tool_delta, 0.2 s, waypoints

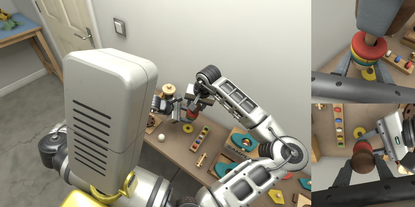R 191 537 440, 5 98 20, -95 -2 32, 48. L 188 640 461, 86 50 4, -8 23 -97, 48. Base. Camera 736, 2 77 64, 100 -3 0

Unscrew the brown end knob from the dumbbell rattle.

R501499500499501445482 L500498500494499504482 B500500500
